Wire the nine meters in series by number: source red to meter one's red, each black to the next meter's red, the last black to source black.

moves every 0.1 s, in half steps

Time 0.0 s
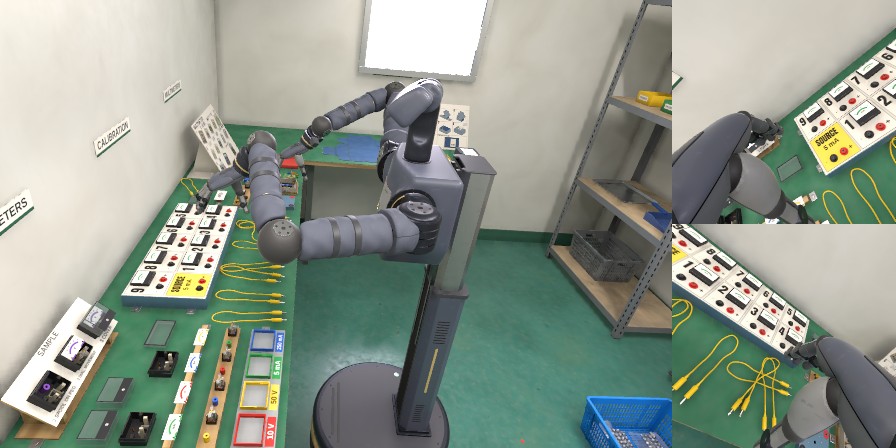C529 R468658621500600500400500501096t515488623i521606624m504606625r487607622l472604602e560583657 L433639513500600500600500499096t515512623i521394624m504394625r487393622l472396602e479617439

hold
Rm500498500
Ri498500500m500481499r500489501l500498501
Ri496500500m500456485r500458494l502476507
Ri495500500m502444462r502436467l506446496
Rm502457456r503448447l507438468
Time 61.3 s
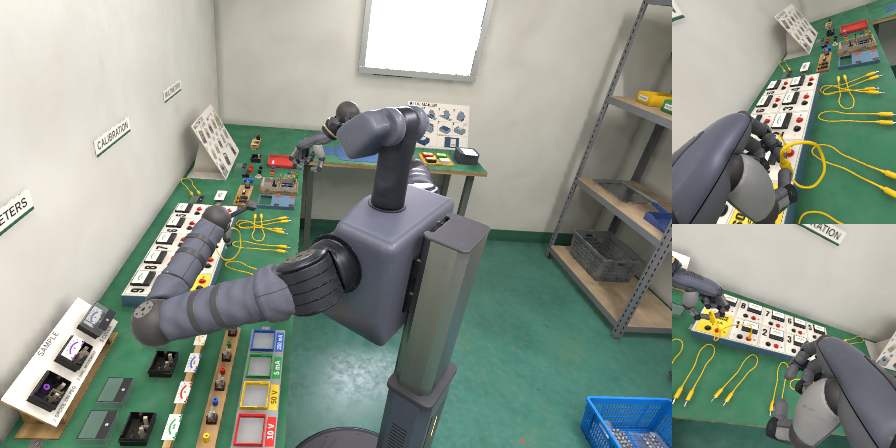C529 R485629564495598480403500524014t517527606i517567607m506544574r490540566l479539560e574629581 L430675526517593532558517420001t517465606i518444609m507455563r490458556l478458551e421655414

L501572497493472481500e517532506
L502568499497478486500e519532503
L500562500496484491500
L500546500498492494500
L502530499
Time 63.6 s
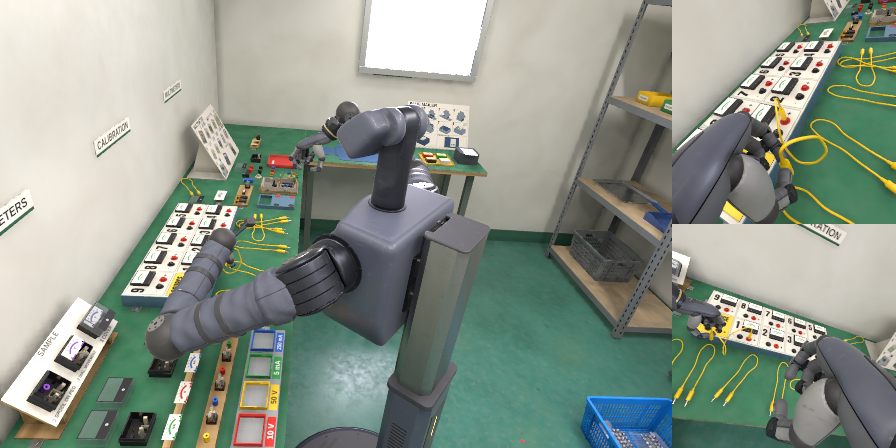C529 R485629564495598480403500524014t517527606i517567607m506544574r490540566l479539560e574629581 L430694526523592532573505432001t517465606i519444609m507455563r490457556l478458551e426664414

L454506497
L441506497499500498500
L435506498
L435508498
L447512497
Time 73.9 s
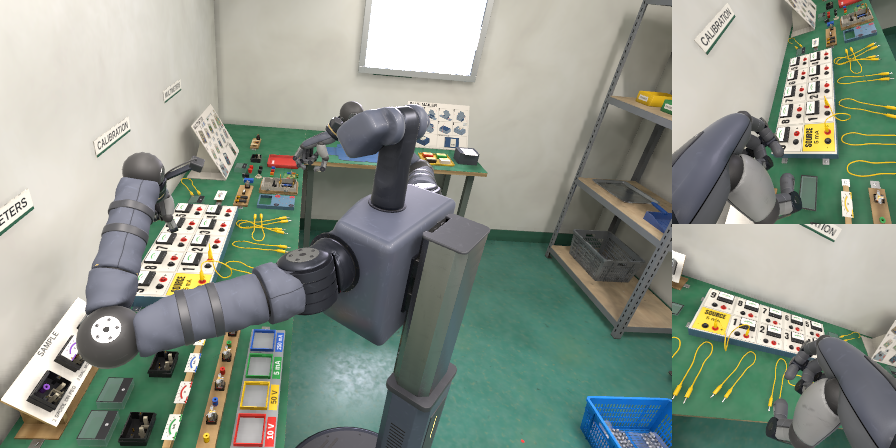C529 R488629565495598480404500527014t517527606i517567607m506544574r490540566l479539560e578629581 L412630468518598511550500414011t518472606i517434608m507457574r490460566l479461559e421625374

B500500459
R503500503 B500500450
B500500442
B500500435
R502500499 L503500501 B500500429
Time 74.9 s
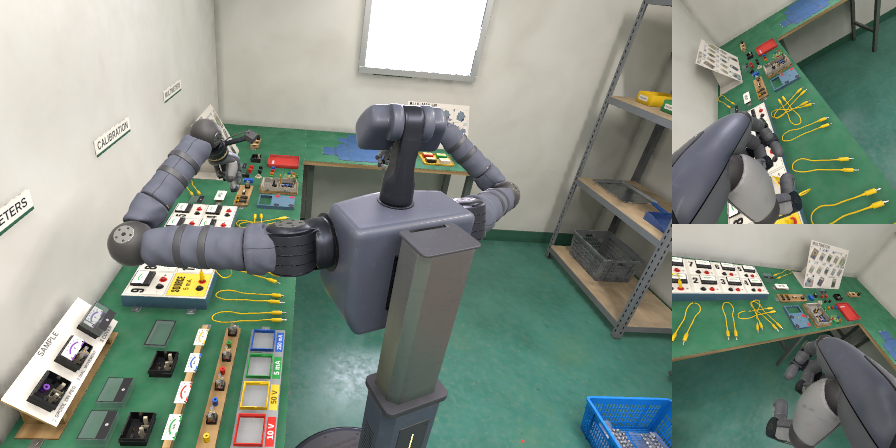C529 R555629577486598485430500571014t517527606i517567607m506544574r490540566l479539560e638629548 L442630530521598500501500400011t518472606i517434608m507457574r490460566l479461559e402625440

B500500421
B500500425
B500500430
B500500437
B500500444
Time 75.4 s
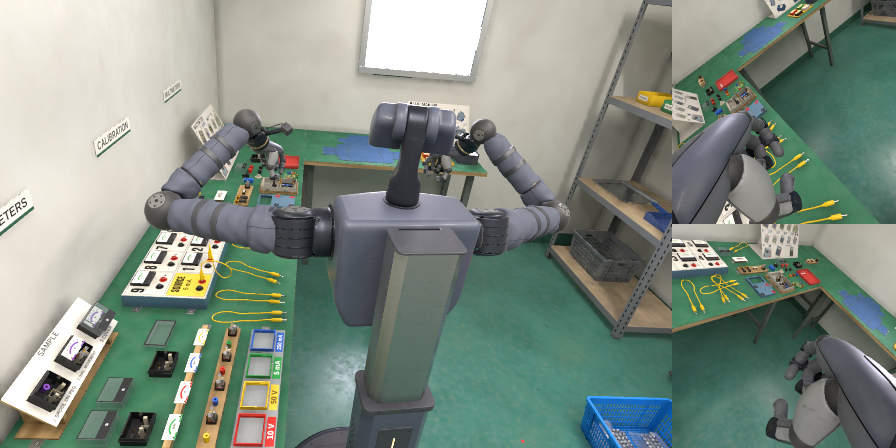C529 R589629569482598490451500587014t517527606i517567607m506544574r490540566l479539560e662629519 L467630553520598495475500403011t518472606i517434608m507457574r490460566l479461559e406625478

R497498499 B500500452
L497500499 B500500461
B500500471
R498500501500498500500 B500500482
L497500499 B500500492
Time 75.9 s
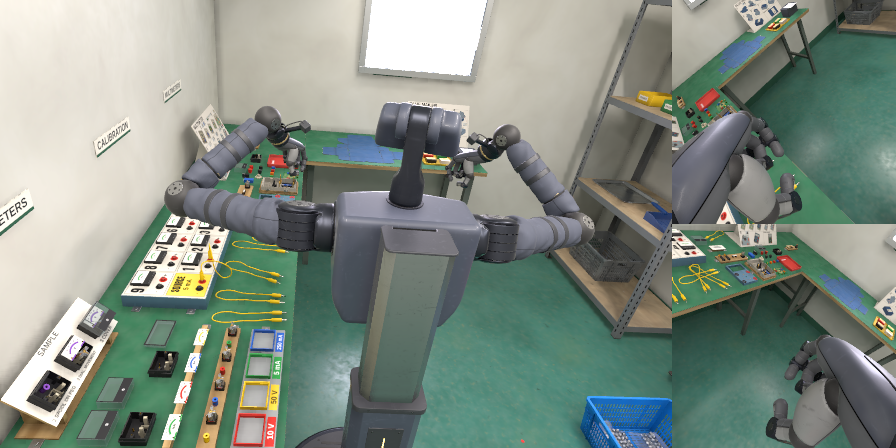C529 R603629563481598492461500592014t517527606i517567607m506544574r490540566l479539560e671629503 L480630561519598492465500406011t518472606i517434608m507457574r490460566l479461559e411625495

R496500501 L496500500 B502500498
B507500500
B514500501
L501502504 B520500501
B525500500
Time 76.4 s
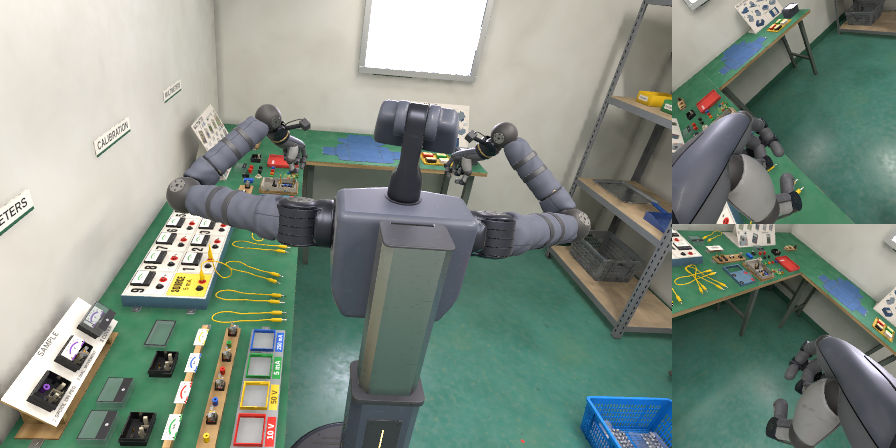C529 R603629570481598492461500592014t517527606i517567607m506544574r490540566l479539560e671629508 L480630567519598493464500407011t518472606i517434608m507457574r490460566l479461559e411625501

B530500500
B536500500
B541500500
B546500500
B550500500
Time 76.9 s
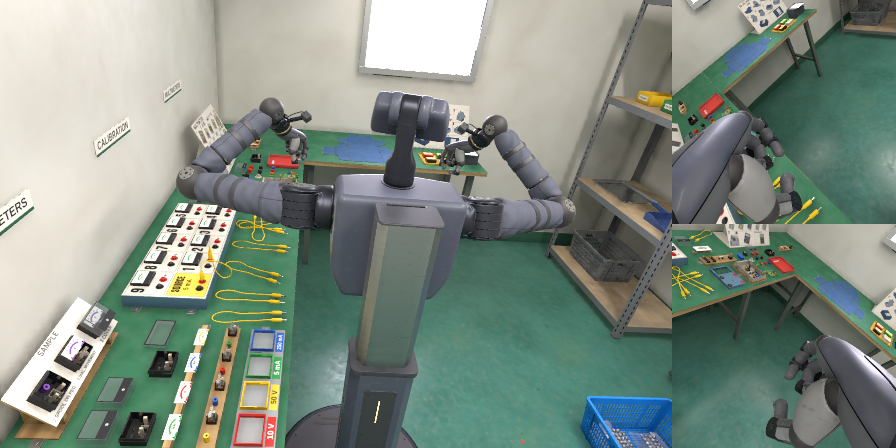C529 R602629591481598492461500592014t517527606i517567607m506544574r490540566l479539560e670629528 L479630589519598493464500407011t518472606i517434608m507457574r490460566l479461559e411625520

B554500499
B558500499
B562500499
B566500500
B568500500
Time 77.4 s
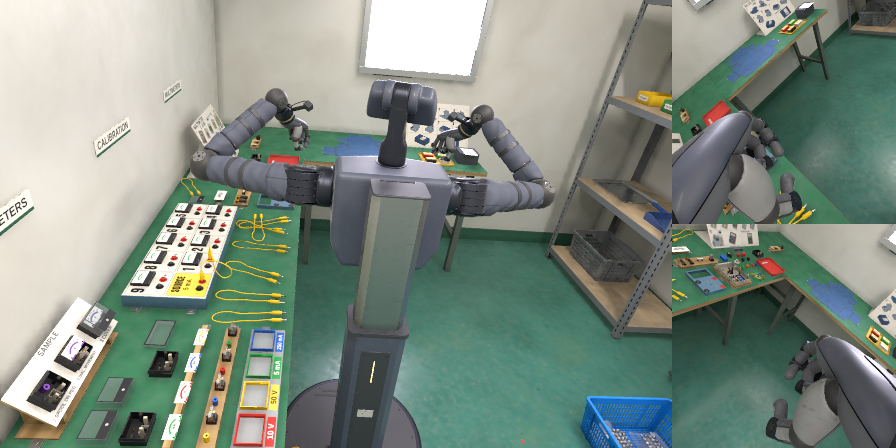C529 R602629623481598492461500592014t517527606i517567607m506544574r490540566l479539560e670629559 L479630621519598492464500407011t518472606i517434608m507457574r490460566l479461559e411625552

B570500500
B572500499
B574500499
R500500500 B575500499
B576500500
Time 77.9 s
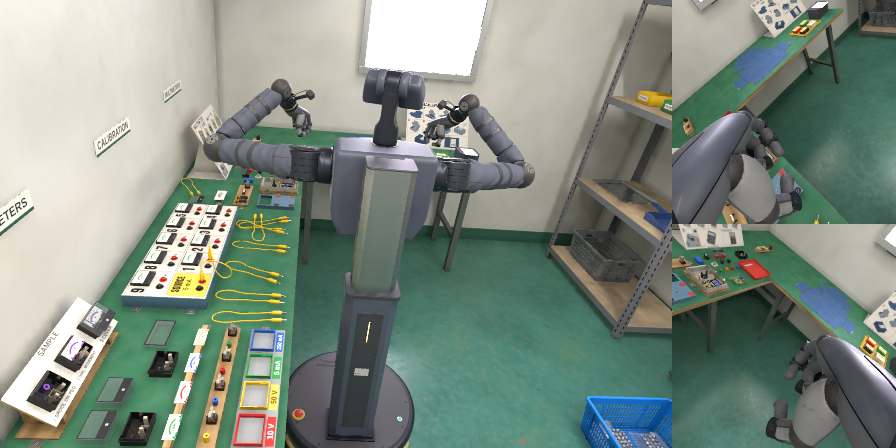C529 R602629658481598492461500592014t517527606i517567607m506544574r490540566l479539560e669629597 L479630657519598492464500407011t518472606i517434608m507457574r490460566l479461559e410625591

B576500500
B576500500
B575500499
B573500499
B571500499
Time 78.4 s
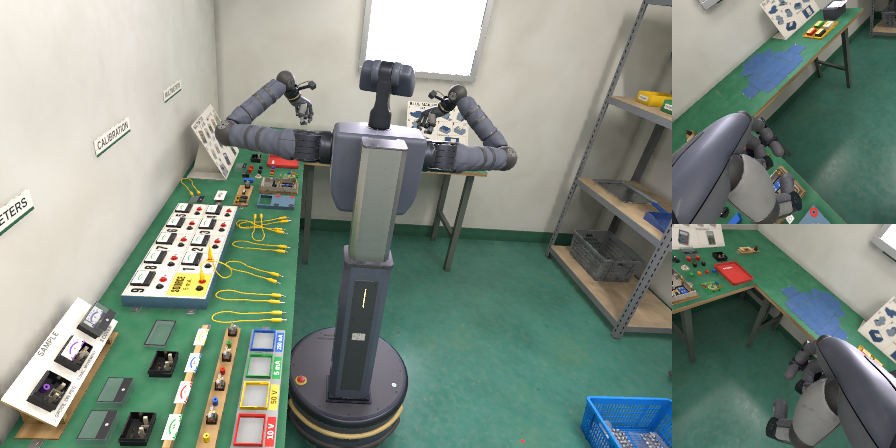C529 R601629699481598492461500592014t517527606i517567607m506544574r490540566l479539560e669629637 L478630697519598492464500407011t518472606i517434608m507457574r490460566l479461559e410625632

B570500500
B567500500
B564500500
B561500499
B557500499
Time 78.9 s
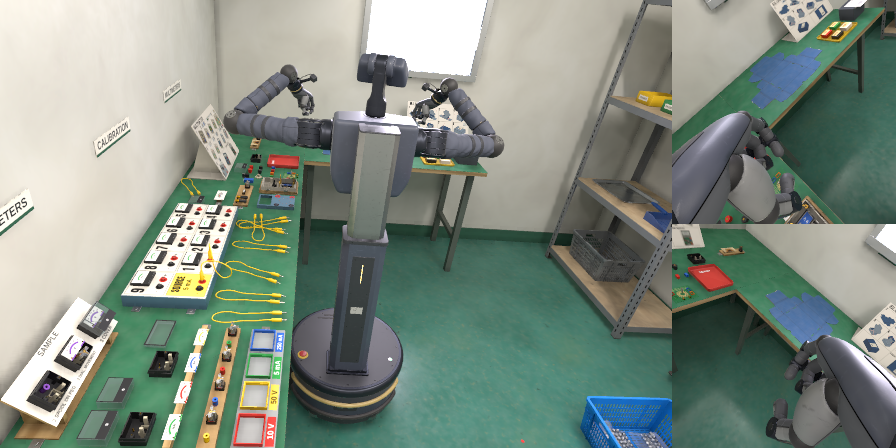C529 R601629737481598492461500592014t517527606i517567607m506544574r490540566l479539560e669629673 L478630736519598492464500407011t518472606i517434608m507457574r490460566l479461559e409625667

B553500499
B549500500
B544500500
B539500500
B534500500
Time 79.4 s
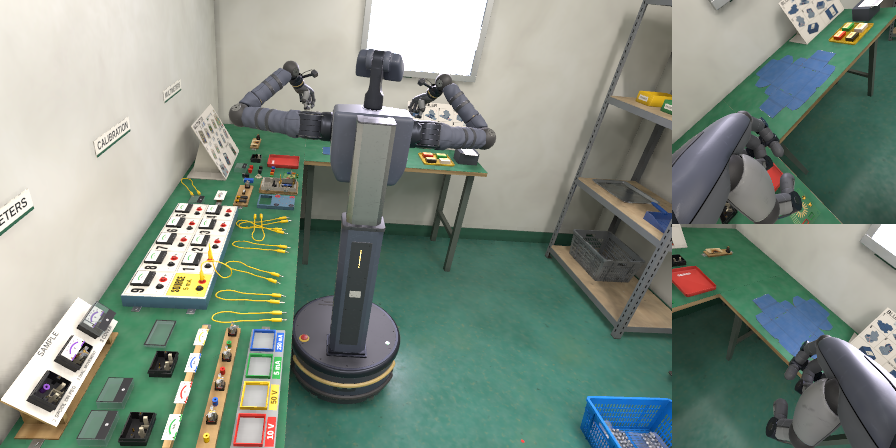C529 R601629759481598492461500592014t517527606i517567607m506544574r490540566l479539560e669629698 L478630758519598492464500407011t518472606i517434608m507457574r490460566l479461559e409625692

B528500500
B523500500
B517500500
B511500500
B505500500
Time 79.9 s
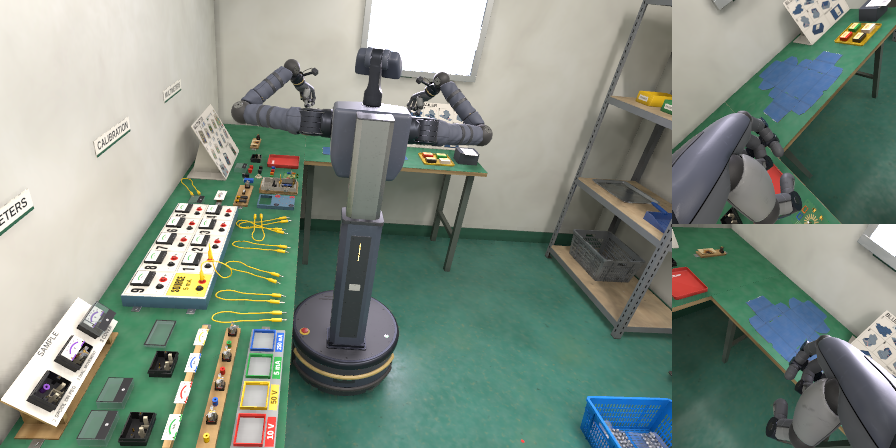C529 R601629771481598492461500592014t517527606i517567607m506544574r490540566l479539560e668629709 L478630770519598492464500407011t518472606i517434608m507457574r490460566l479461559e409625704

B502500503
B500500511
B500500523
R496500501 B500500534
L496500500 B500500544
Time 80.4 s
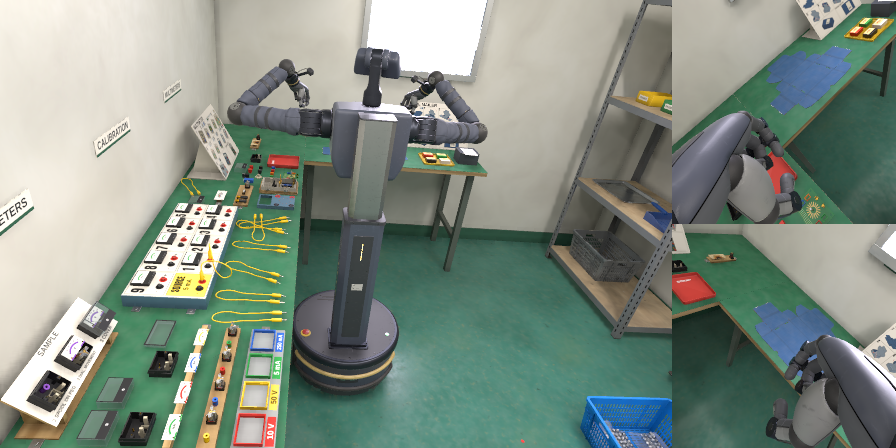C529 R592629775482598490455500589014t517527606i517567607m506544574r490540566l479539560e665629717 L470630765520598494471500404011t518472606i517434608m507457574r490460566l479461559e406625697

B500500552
R497498499 L497500497 B500500560
B500500567
B500500573
B500500577
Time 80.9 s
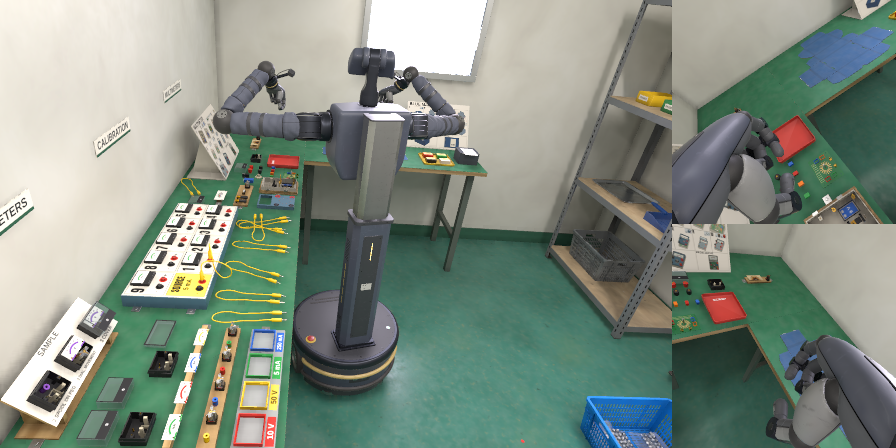C529 R561629784484598486435500576014t517527606i517567607m506544574r490540566l479539560e647629744 L445630744521598499494500400011t518472606i517434608m507457574r490460566l479461559e400625665

B500500580
R499500498 B500500582
B500500582
B500500580
B500500577
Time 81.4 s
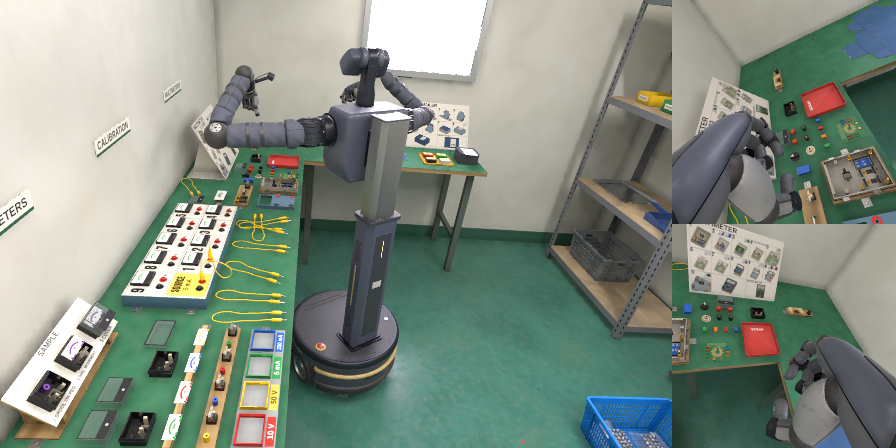C529 R525629784489598483417500555014t517527606i517567607m506544574r490540566l479539560e615629771 L423630715521598504521500402011t518472606i517434608m507457574r490460566l479461559e402625622

B500500573
B500500567
B500500560
B500500552
R503500501 B500500543
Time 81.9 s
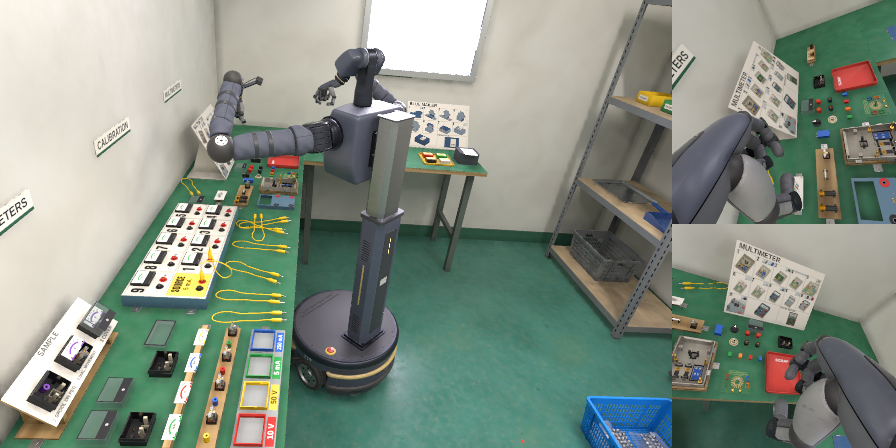C529 R492629776494598480405500532014t517527606i517567607m506544574r490540566l479539560e584629785 L411630683519598509545500411011t518472606i517434608m507457574r490460566l479461559e413625590

B500500533
B500500523
R503500501 L501498504 B500500512
R503500503
hold
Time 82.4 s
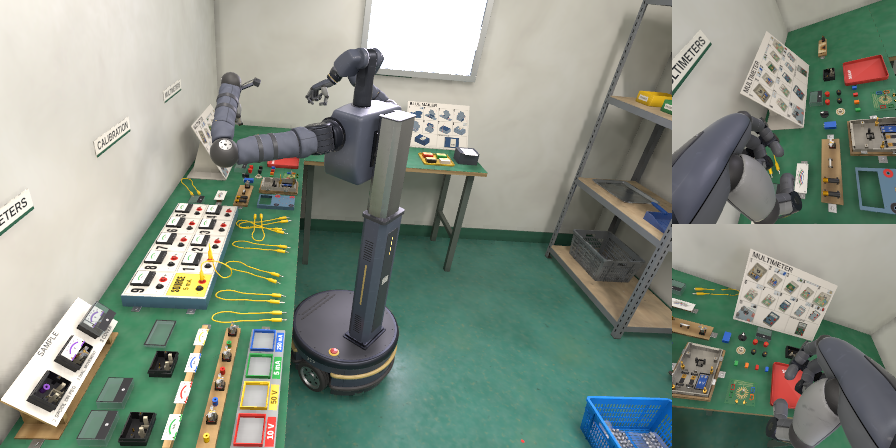C529 R485629773495598480404500527014t517527606i517567607m506544574r490540566l479539560e575629788 L410630676518598510550500414011t518472606i517434608m507457574r490460566l479461559e418625582

hold
hold
hold
L488508503498494501500t499502501i500499500
L472516507498488501500
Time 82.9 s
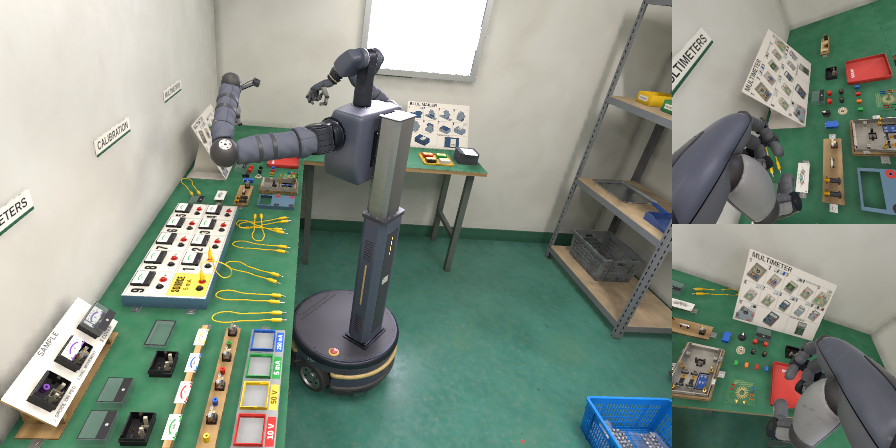C529 R485629773495598480404500527014t517527606i517567607m506544574r490540566l479539560e575629788 L408631677518598510553499415012t517473606i517434608m507457574r490460566l479461559e418625582

L453530512495478504500
L435540515493470505500
L423546517493466505500
L419550519494464507500
L419552519492462507500
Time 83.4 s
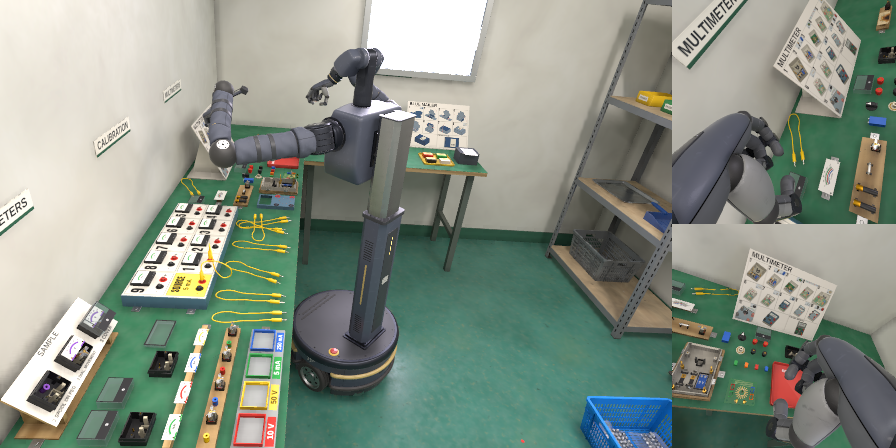C529 R485629773495598480404500527014t517527606i517567607m506544574r490540566l479539560e575629788 L389643681511599509575498433014t517474607i517433608m506456574r490460566l479461559e416628588

L420550521492462507500
L420550521492462507500
L418552522492462507500
L418556522491462506500
L422560520493462505500
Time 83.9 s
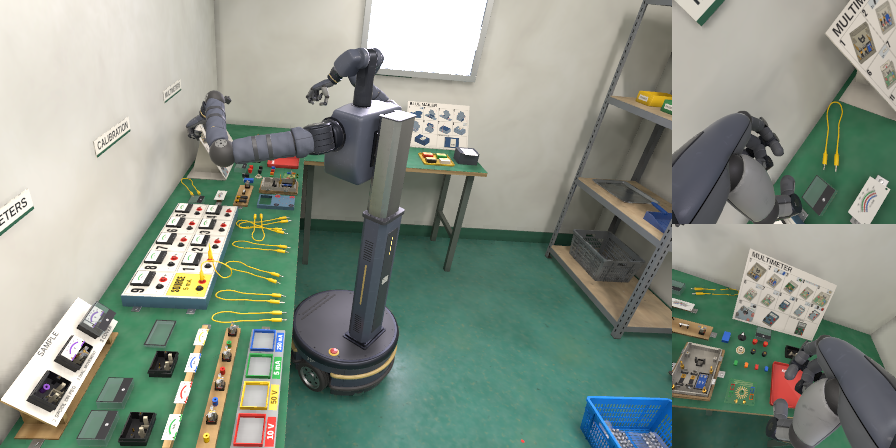C529 R485629773495598480404500527014t517527606i517567607m506544574r490540566l479539560e575629788 L370655686505600504592497460014t517474607i517433608m506456574r490460566l479461559e412633600

L427564518494466507500e494516550
L433564516494470507500e495512547
L449552512496476506500
L469536508497484503500
L484518504499492503500
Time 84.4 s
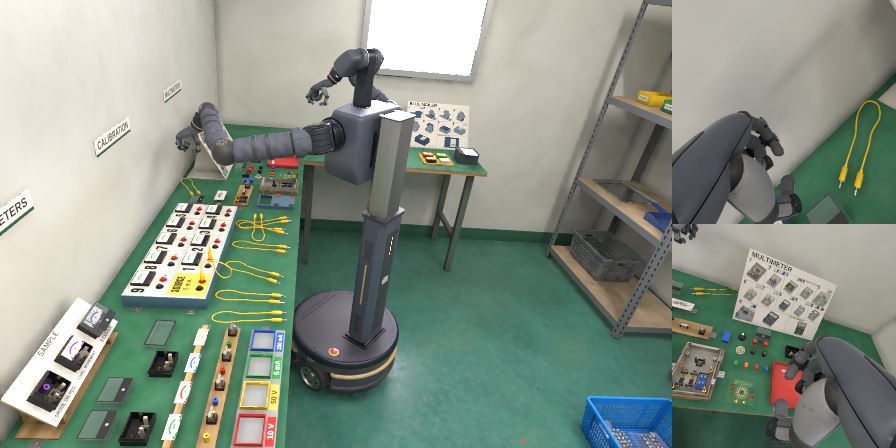C529 R485629774495598480404500527014t517527606i517567607m506544574r490540566l479539560e575629788 L354670689501600500599499483014t517474607i517433608m506456574r490460566l479461559e411636612

hold
hold
hold
L500514504
L499530513
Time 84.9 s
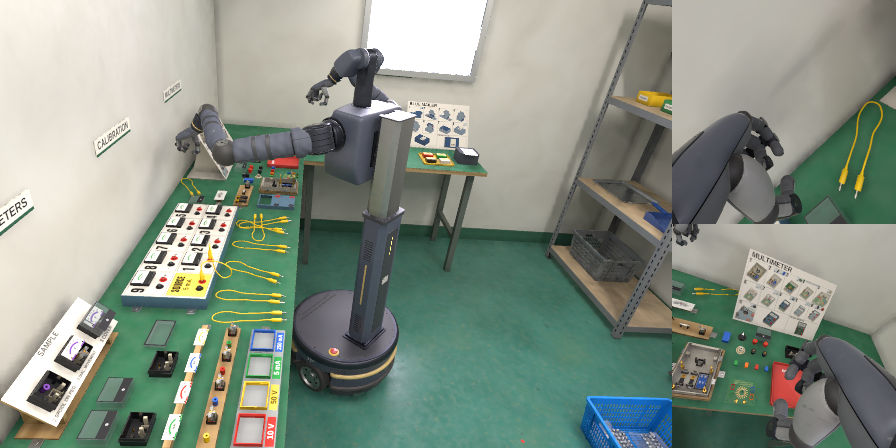C529 R485629773495598480404500527014t517527606i517567607m506544574r490540566l479539560e575629788 L354671690500600500599500484014t517474607i517433608m506456574r490460566l479461559e411637613

L497556520498500501500
L495576521
L493592516
L490598508
L492598501e511532511
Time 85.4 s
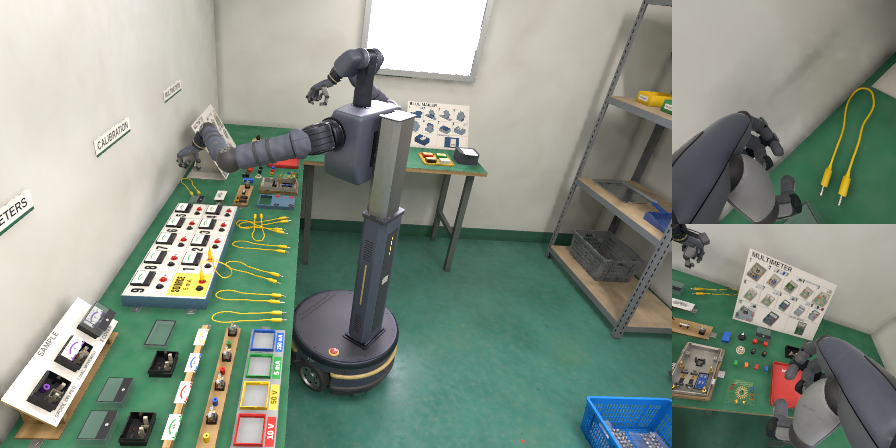C529 R485629773495598480404500527014t517527606i517567607m506544574r490540566l479539560e575629788 L352694694500600499599500484014t517474607i517433608m506456574r490460566l479461559e413645618

L496590501
L500568500
L502546499
L499520498
L500506500
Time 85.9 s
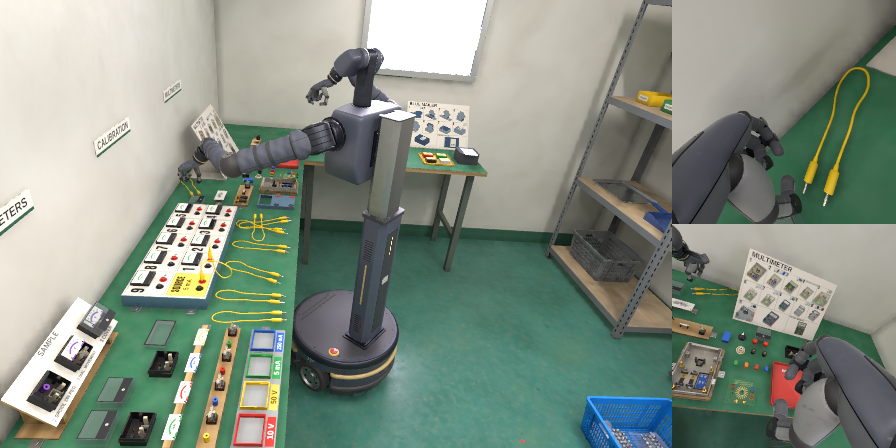C529 R485629773495598480404500527014t517527606i517567607m506544574r490540566l479539560e575629788 L351708694500600500599500484014t517474607i517433608m506456574r490460566l479461559e416651619

hold
hold
L500512500500504500500
L500528500
L503544501502504499500
L503552501502504499500
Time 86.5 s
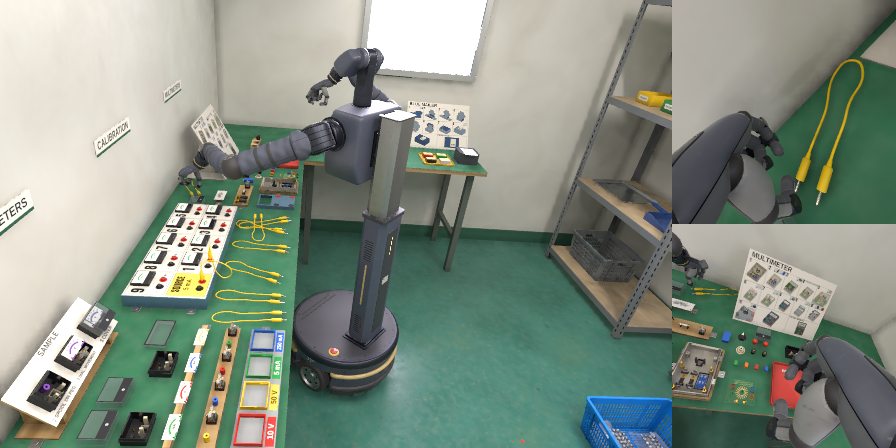C529 R485629773495598480404500527014t517527606i517567607m506544574r490540566l479539560e575629788 L352715694500600500598500482014t517474607i517433608m506456574r490460566l479461559e416653620

L501546502500504500500
L500534500
L500524500
L502522499
L502516499
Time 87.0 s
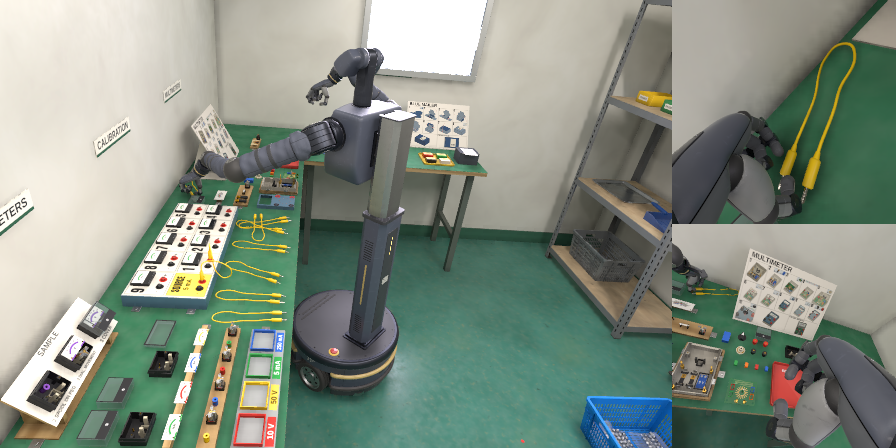C529 R485629773495598480404500527014t517527606i517567607m506544574r490540566l479539560e575629788 L352723694500600500598500480014t517474607i517433608m506456574r490460566l479461559e418657622

L500512500
hold
L500502500
hold
Lt501494500i501505500
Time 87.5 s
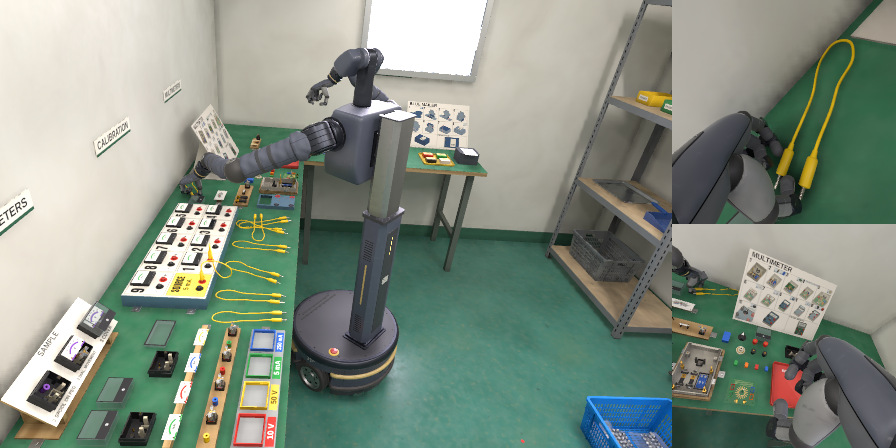C529 R485629773495598480404500527014t517527606i517567607m506544574r490540566l479539560e575629788 L352724694500600500598500480014t517474607i517433608m506456574r490460566l479461559e419657623

hold
Li500505500
Lt500498499i500505500
Lt499500500i500505500
Lt500496497i501507496m500500498r500500499l500500499
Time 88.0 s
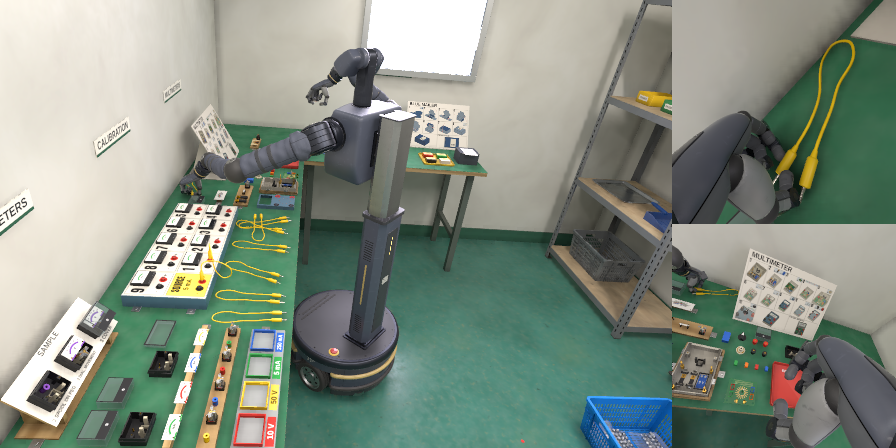C529 R485629773495598480404500527014t517527606i517567607m506544574r490540566l479539560e575629788 L352724694500600500598500480005t518468607i518440608m506456574r490460566l479461559e419657623

Lt502487492i503513491m500500497r500500497l500500497
Lt503480488i504517487m500500497
Lt502483490i503514491m500500497r500500497l501499497
Lt502481490i503518490m500500497r500500497l501499498
Lm500500497l501499498
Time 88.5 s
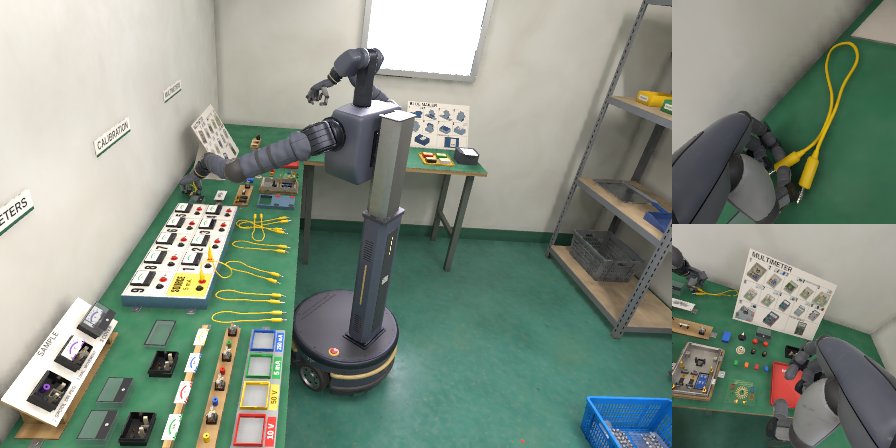C529 R485629773495598480404500527014t517527606i517567607m506544574r490540566l479539560e575629788 L352724694500600500598500480000t518463604i519443606m507456570r490460562l479460556e419657623

Li504519488m500500497r500500497l500500498
Lt503482489m500500497l500500498
Lt503482488m500500497r500499497l500500498
hold
Lm500500497r500499498l500499498
L500496500
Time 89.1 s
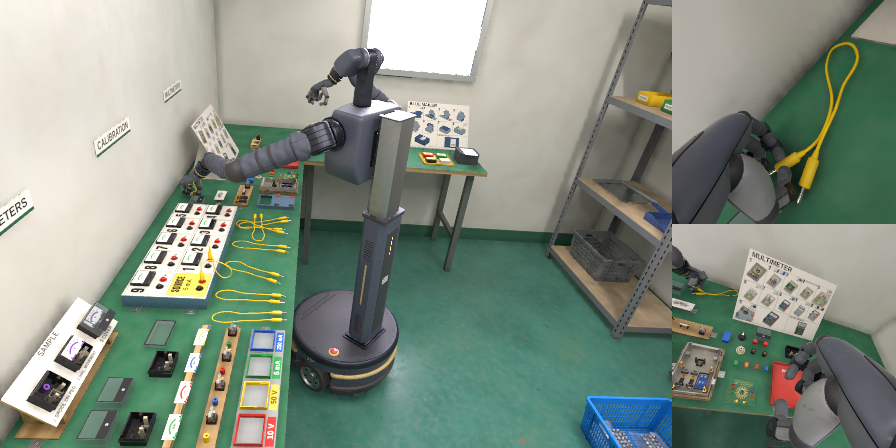C529 R485629773495598480404500527014t517527606i517567607m506544574r490540566l479539560e575629788 L352724694500600500598500480000t518463605i519444607m507456565r490459558l478460552e419657623

L500488500
L500476500m500499499r500499499l500499499
L500464500e490482491
L500448500e488474485
L500432500r499498499
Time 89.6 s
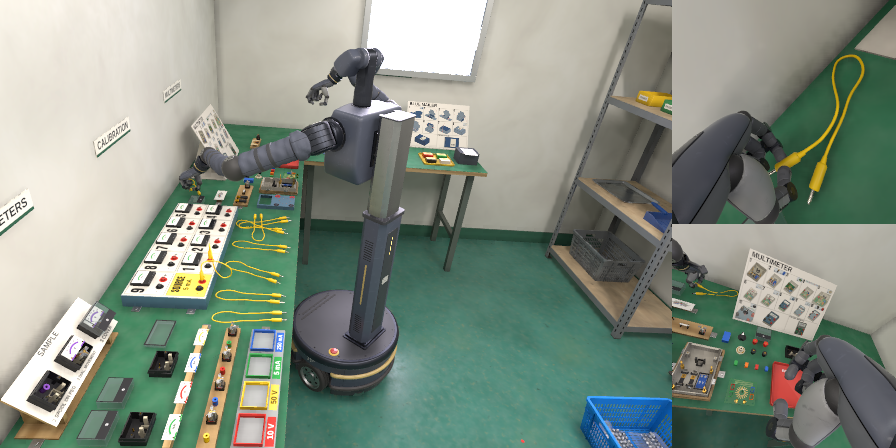C529 R485629773495598480404500527014t517527606i517567607m506544574r490540566l479539560e575629788 L352718694500600500598500480000t518463605i519444607m507455563r490458556l478458551e417654620

L500418500
L500410500
L502408499
L504408500
L506408500e488464492
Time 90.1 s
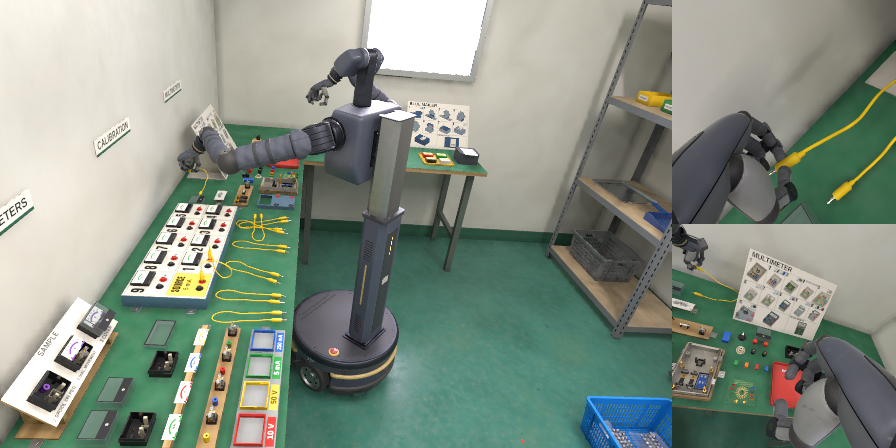C529 R485629773495598480404500527014t517527606i517567607m506544574r490540566l479539560e575629788 L352693694500600500598500480000t518463605i519444607m507455563r489457556l478458551e414646617

L509408501e487458494
L509408501500502500500
L512406502503504501500
L516402507509512505500
L521400509513518510500
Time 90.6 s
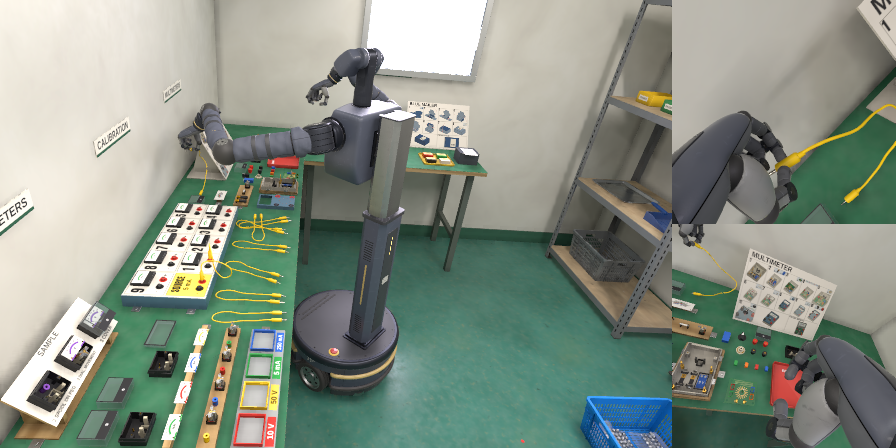C529 R485629774495598480404500527014t517527606i517567607m506544574r490540566l479539560e575629788 L355671695499600502598502478000t518463605i519444607m507455563r489457556l478458551e411636614

L523398510516524513500
L529398514518528512500
L530398516520530513500e499474470
L532398515520530513500e500472468
L531398514520530513500
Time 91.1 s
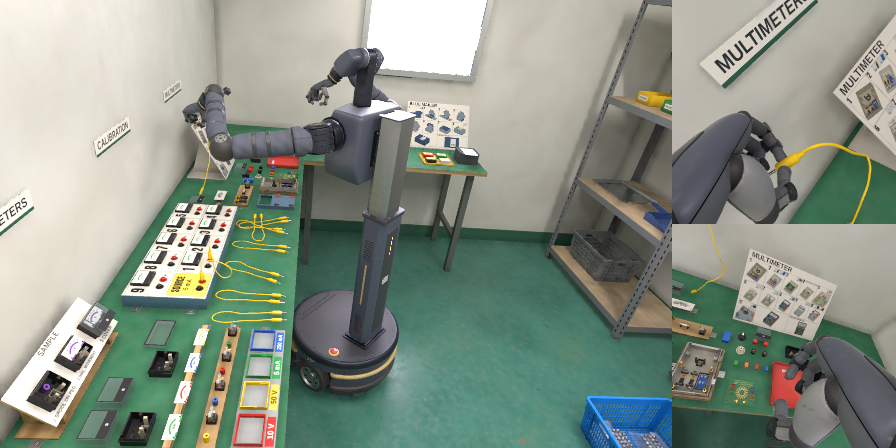C529 R485629773495598480404500527014t517527606i517567607m506544574r490540566l479539560e575629788 L361643699489598519589518457000t518463605i519444607m507455563r489457556l478458551e411630606

L532398515520530513500
L533400519520528513500
L539404521519526514500
L544404525518524512500
L548406528517524510500
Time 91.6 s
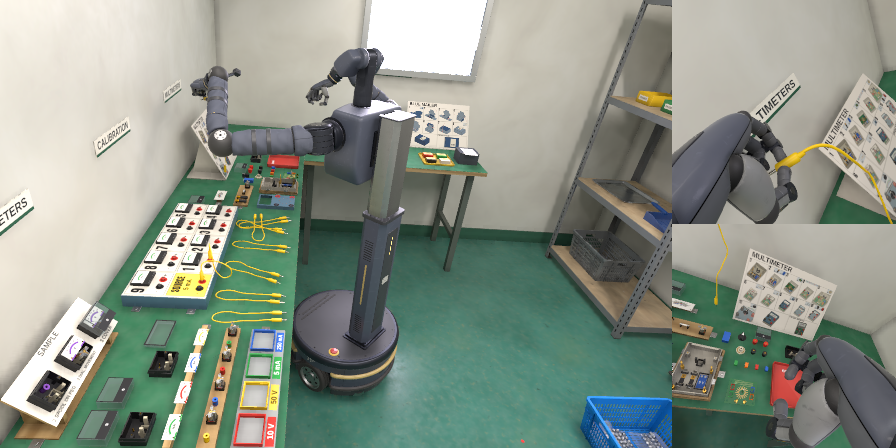C529 R485629773495598480404500527014t517527606i517567607m506544574r490540566l479539560e575629788 L370617705484591539572538441000t518463605i519444607m507455563r489457556l478458551e410625605

L550408530515522511500
L551410531514522509500e495468521
L554410533514520509500e496468527
L556412532512518508500e497470536
L561418536509516507500t503482489i504519486e498468544
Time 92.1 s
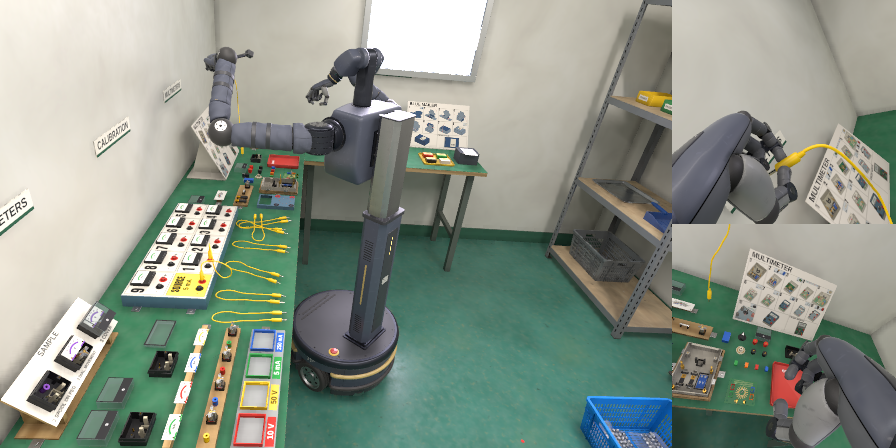C529 R485629773495598480404500527014t517527606i517567607m506544574r490540566l479539560e575629788 L384592713485583554555552435000t518463605i519444607m507455563r489457556l478458551e409617613

L564420542509512505500e501460545
L566424543507508506500e503456552
L566424543506508504500e507452555
L568424542506508504500
L568424542506508504500
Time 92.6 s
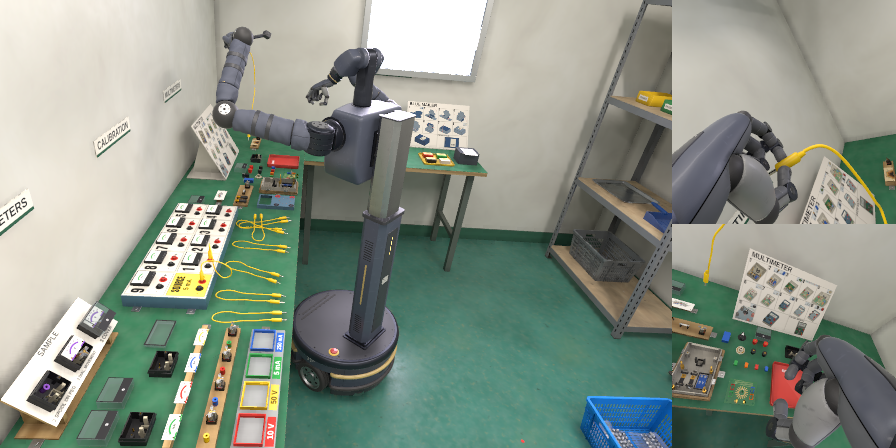C529 R485629774495598480404500527014t517527606i517567607m506544574r490540566l479539560e575629788 L403569726487578561545559433000t518463605i519444607m507455563r489457556l478458551e411605626

L566428541506508504500
L557436536506508504500
L543452526505506502500
L526470516
L511486506
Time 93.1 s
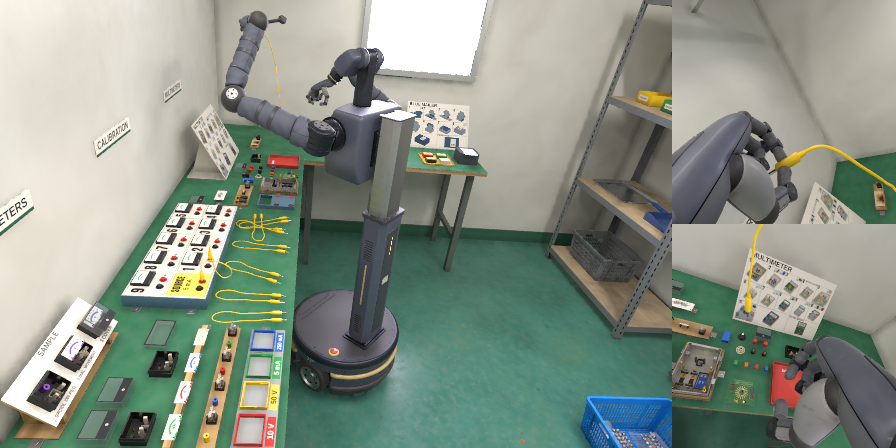C529 R485629774495598480404500527014t517527606i517567607m506544574r490540566l479539560e575629788 L417554734488576564539563433000t518463605i519444607m507455563r489457556l478458551e415595637

hold
hold
hold
hold
hold
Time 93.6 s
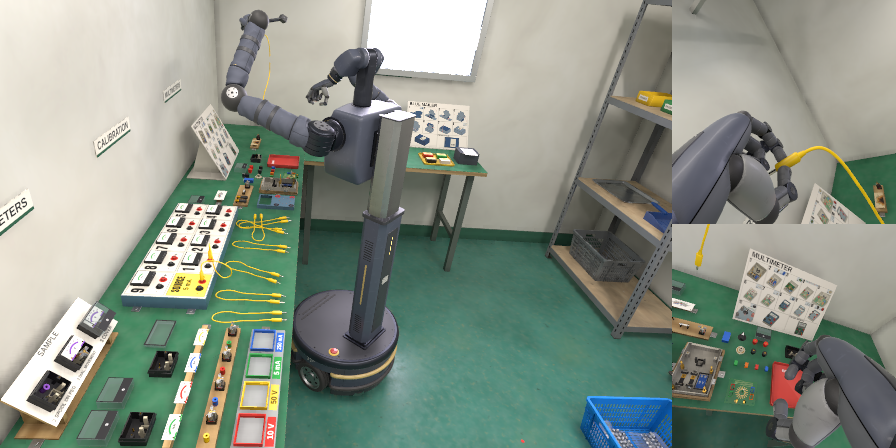C529 R485629773495598480404500527014t517527606i517567607m506544574r490540566l479539560e575629788 L417553735488575565539563433000t518463605i519444607m507455563r489457556l478458551e415595638

B500500502
B500500508
B500500518
B500500531
R497500497 L496500495 B500500542
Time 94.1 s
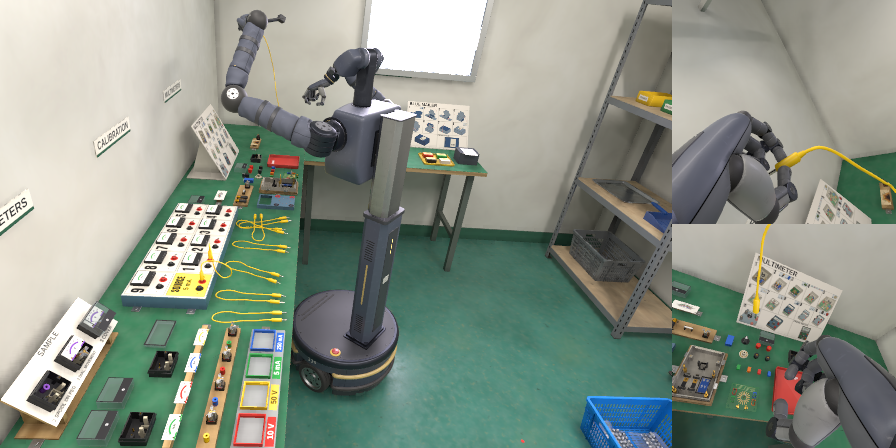C529 R480629771495598480403500522014t517527606i517567607m506544574r490540566l479539560e569629790 L413554729485576564542563435000t518463605i519444607m507455563r489457556l478458551e416595632

L495500493t504482490 B500500552
B500500560
R499498496 B500500567
B500500573
L501500497 B500500577
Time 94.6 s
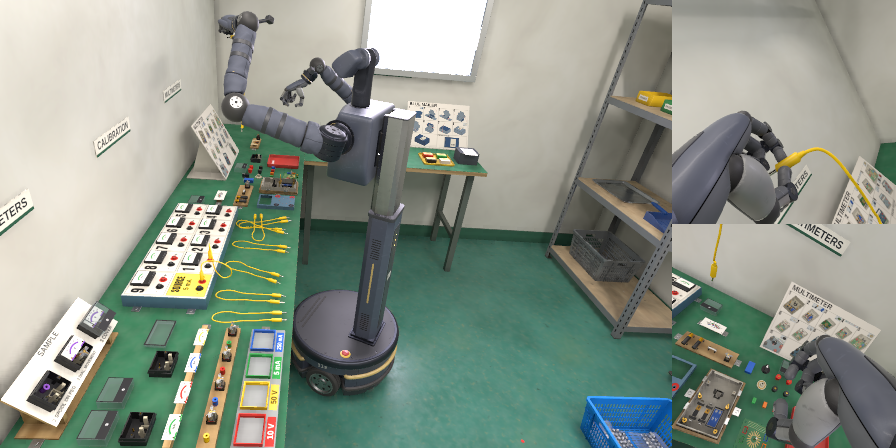C529 R454629754500598479400500500014t517527606i517567607m506544574r490540566l479539560e536629793 L399554698471575559556563447000t518464605i519444607m507455563r489457556l478458551e424595604

R499500498 B500500580
B500500580
L501498497 B500500579
B500500575
B500500570
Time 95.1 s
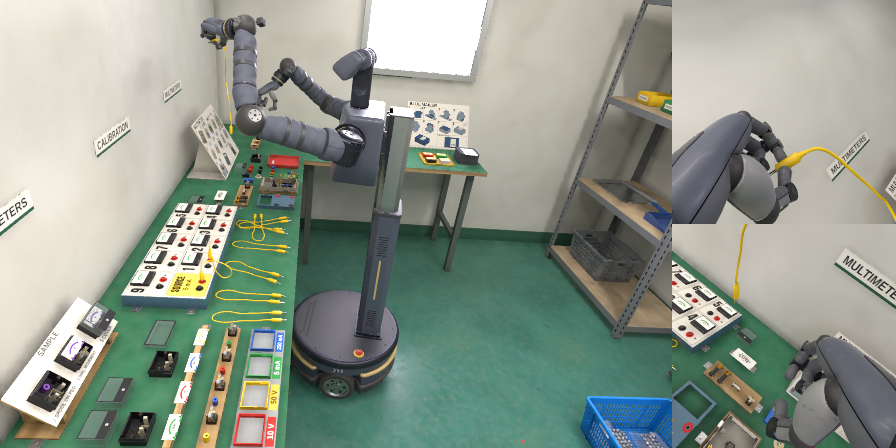C529 R430629727506598480404500473014t517527606i517567607m506544574r490540566l479539560e496629785 L392554658457575549568563463000t518464605i519444607m507455563r489457556l478458551e443595572

B500500564
B500500556
L501500504 B500500547
R501498504 B500500536
B500500525
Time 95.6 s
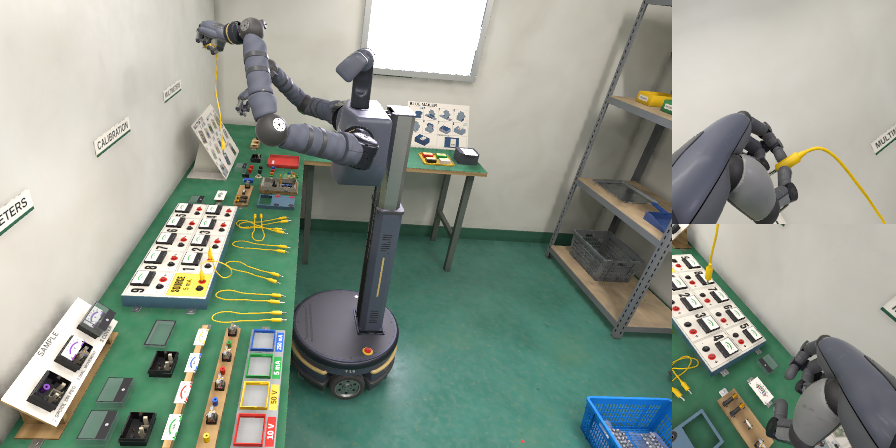C529 R416629701510598482412500453014t517527606i517567607m506544574r490540566l479539560e471629774 L394554625447575539575563479000t518464605i519444607m507455563r489457556l478458551e460595555

R501500504 L500498504 B500500513
R501500504 B500500505
R501500504 L500500504 B500500501
B500500503
B500500505
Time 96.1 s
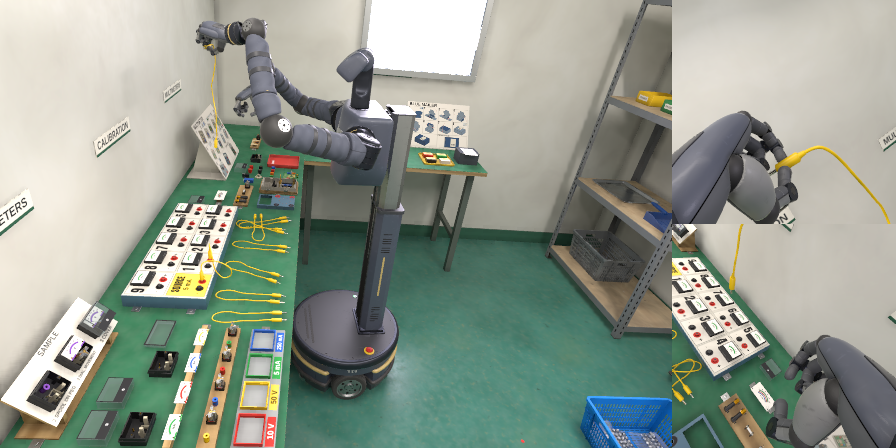C529 R415629698510598482413500450014t517527606i517567607m506544574r490540566l479539560e468629773 L395554623446575537575563481000t518464605i519444607m507455563r489457556l478458551e463595553

B500500507
B500500508
B500500510
B500500512
B500500513
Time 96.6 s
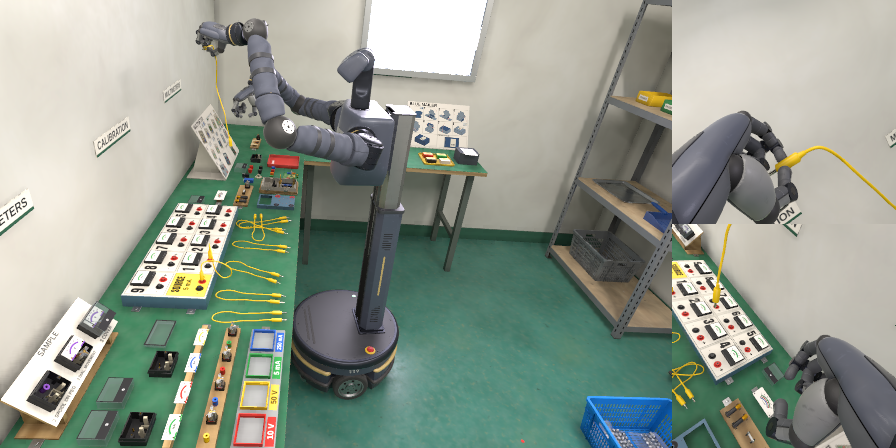C529 R414629694511598483415500448014t517527606i517567607m506544574r490540566l479539560e464629770 L396554618445575535576563484000t518464605i519444607m507455563r489457556l478458551e466595551

B500500514
B500500515
B500500516
B500500516
B500500517
